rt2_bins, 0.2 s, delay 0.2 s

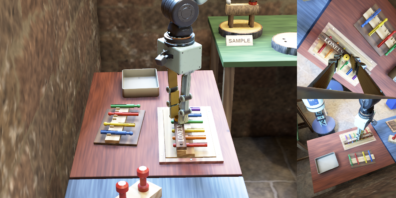R 875 340 78, 0 0 -100, 54 -84 0, 35. Camera 957 1703 837, 1 -89 -46, -100 0 -2

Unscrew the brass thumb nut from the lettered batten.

0 128 128 128 128 128 128 205
